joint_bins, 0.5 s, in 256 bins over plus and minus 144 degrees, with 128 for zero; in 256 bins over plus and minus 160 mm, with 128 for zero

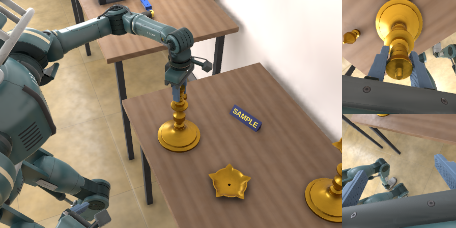R joints 3 68 26 125 -64 87 -16, 345 -270 277, 23 70 -67, 84 -49 -23, 110. L joints 88 43 -76 91 -91 103 22, 501 221 210, 0 0 -100, -45 -89 0, 33. Torso joints 319. Base. Camera 507 -647 1032, -3 69 -73, 100 4 0

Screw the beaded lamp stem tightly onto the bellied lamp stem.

128 128 128 128 128 128 128 255 128 128 128 128 128 128 71 1 128 128 128 128
